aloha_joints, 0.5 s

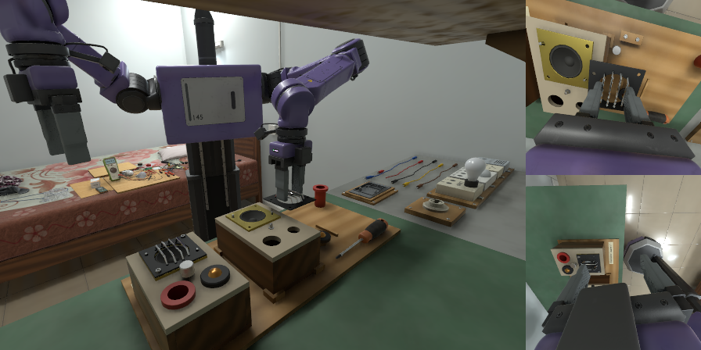R joints 145 39 31 87 -20 -94 111, 542 -307 1096, 0 0 -100, -87 -50 0, 94. L joints 110 31 63 99 -52 -81 107, 502 99 942, 2 -4 -100, -38 93 -5, 40. Torso joints 760. Camera 1036 -143 1184, -90 30 -32, 32 95 -4
[1.914, 0.547, 1.092, 1.731, -0.902, -1.417, 1.859, 0.43, 2.524, 0.673, 0.547, 1.526, -0.358, -1.633, 1.933, 1.00, 0.760]

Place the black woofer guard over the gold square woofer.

[1.869, 0.232, 1.136, 1.479, -0.805, -1.464, 1.906, 0.32, 2.526, 0.671, 0.548, 1.526, -0.355, -1.635, 1.935, 1.00, 0.759]
